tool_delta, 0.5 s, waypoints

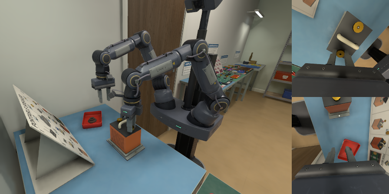R -209 323 681, 0 100 0, -75 0 -66, 34. L -44 367 501, 1 100 0, 32 0 95, 25. Base. Camera 499, 2 40 92, 100 -6 0

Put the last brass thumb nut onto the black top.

R500500500 L500501500500501625494 B500500500
